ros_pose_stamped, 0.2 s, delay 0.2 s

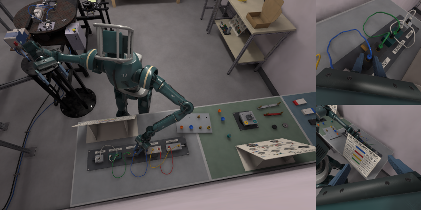R 331 -261 1361, 35 74 -58, 93 -19 32, 110. L 479 279 926, 65 -29 -70, -41 -91 -1, 27. Base. Camera 665 489 2099, -46 -15 -88, -36 93 3
right_pose: {position: {x: 0.3306, y: -0.2615, z: 1.3613}, orientation: {x: -0.639, y: -0.615, z: -0.431, w: 0.163}}
right_gripper: {position: 0.1100}
left_pose: {position: {x: 0.4785, y: 0.2793, z: 0.9263}, orientation: {x: 0.901, y: -0.196, z: 0.380, w: 0.076}}
left_gripper: {position: 0.0271}
base: {forward: 0.0000, left: 0.0000, turn_left: 0.000}

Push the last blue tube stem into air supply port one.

right_pose: {position: {x: 0.3306, y: -0.2615, z: 1.3611}, orientation: {x: -0.639, y: -0.615, z: -0.431, w: 0.163}}
left_pose: {position: {x: 0.4526, y: 0.2903, z: 0.9661}, orientation: {x: 0.901, y: -0.196, z: 0.379, w: 0.076}}
left_gripper: {position: 0.0301}
base: {forward: 0.0001, left: -0.0001, turn_left: 0.000}
